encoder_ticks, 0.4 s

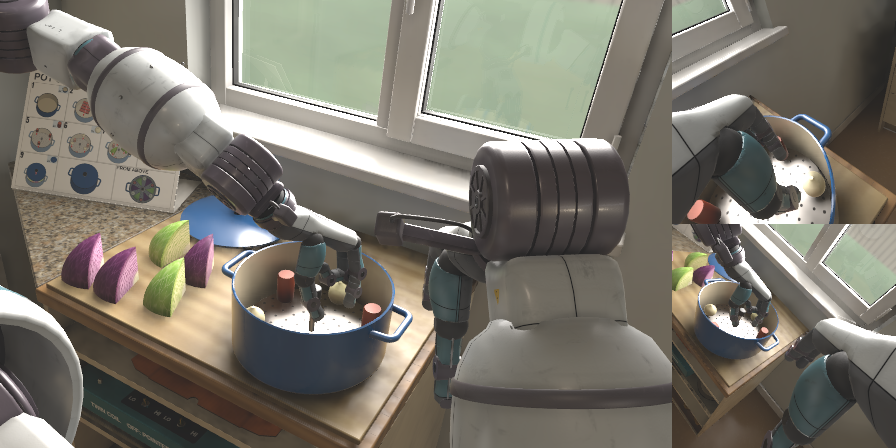R joints 34 66 44 131 -86 105 -170, 450 -453 295, 1 0 -100, 92 39 1, 119, tips 21 -14 152, 30 130 154, 6 130 154. L joints 140 14 -108 112 64 -52 94, 617 -244 147, -9 -23 -97, -92 40 -1, 23, tips 22 -27 153, 22 -88 154, 8 -54 91. Torso joints 396. Base. Camera -23 -551 672, 79 39 -48, 48 -87 9
2435,2798,2548,3541,1064,3239,115,119,21,-14,152,30,130,154,6,130,154,3641,2210,824,3327,2777,1460,3115,23,22,-27,153,22,-88,154,8,-54,91,396,0,0,2048

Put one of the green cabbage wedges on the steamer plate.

2434,2798,2548,3542,1063,3239,114,119,21,-14,152,30,130,154,6,130,155,3710,2279,804,3389,2805,1305,3272,26,22,-26,153,22,-90,155,8,-54,93,397,0,0,2048
